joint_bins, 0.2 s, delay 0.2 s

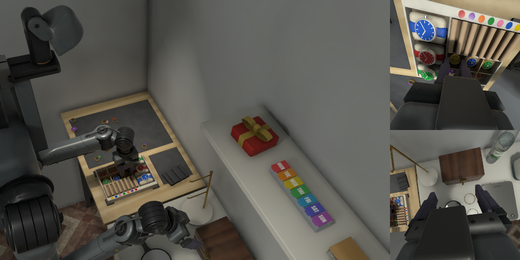R joints -7 -5 6 138 2 -95 -10, 441 -270 283, 59 0 -81, 0 -100 0, 94. L joints -3 -3 1 98 -31 -96 -61, 408 196 35, 0 0 -100, -100 0 0, 27. Torso joints 538. Base. Camera 86 -762 1382, 38 57 -73, 88 -46 10

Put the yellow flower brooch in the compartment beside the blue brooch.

128 128 128 128 128 128 128 255 128 128 128 128 128 128 128 0 128 128 128 128
